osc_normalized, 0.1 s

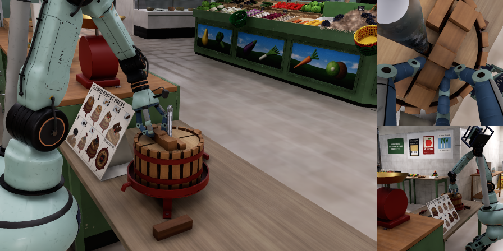R 325 75 228, 16 -41 -90, -98 -12 -12, 24, tips 0 -33 147, 7 12 141, -6 12 141. Base. Camera -83 -974 701, 42 83 -37, 90 -44 4

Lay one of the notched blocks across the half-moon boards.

[0.000, 0.000, 0.000, 0.000, 0.000, 0.000, 0.61, 0.000, -0.018, -0.002, 0.016, 0.007, 0.000, -0.016, 0.007, 0.001, 0.000, 0.000, 0.000]
